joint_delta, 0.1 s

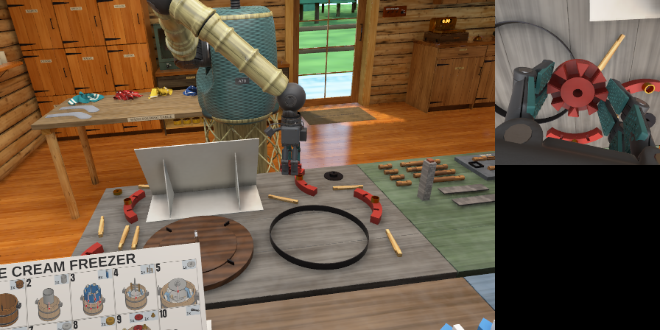R joints 119 5 46 101 -61 -49 2, 669 112 189, -2 0 -100, -95 32 2, 70. Torso joints 746. Base. Camera 1705 -114 696, -90 7 -43, 10 99 -5

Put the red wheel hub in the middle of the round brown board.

R504541474494500497509495 B500500500
